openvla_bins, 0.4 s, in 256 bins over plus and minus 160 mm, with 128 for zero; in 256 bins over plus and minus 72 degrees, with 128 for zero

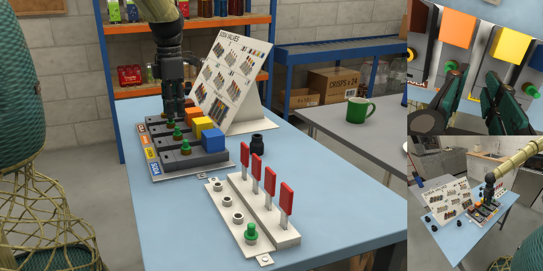R -83 -74 867, 4 91 42, 31 39 -87, 30. Base. Camera 405, -4 -91 -42

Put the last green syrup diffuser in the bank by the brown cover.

156 152 62 128 129 129 79 128 128 128
